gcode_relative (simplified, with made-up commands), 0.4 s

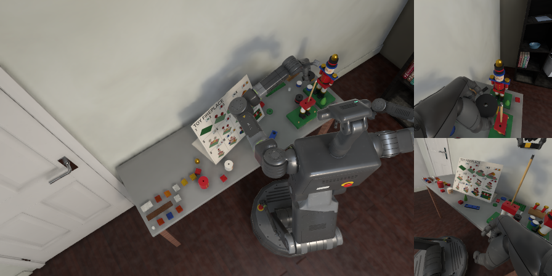R 271 -248 178, -37 34 -87, 68 73 0, 24, tips 15 20 124, 15 74 126, 7 43 74, -10 40 66, -22 39 59. L 504 -94 390, -17 -40 -90, -92 39 1, 35, tips 15 -12 125, 15 -80 125, 7 -45 62, -10 -43 56, -22 -42 51. Base. Camera -423 465 1684, 46 1 -89, -15 -99 -8

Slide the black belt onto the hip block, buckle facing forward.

T1 G91 G1 X0.3 Y0.3 Z0.0 A0.0 B0.0 C0.0 S24.0
T2 G91 G1 X-6.4 Y-12.9 Z0.5 A1.7 B-0.9 C0.2 S19.8
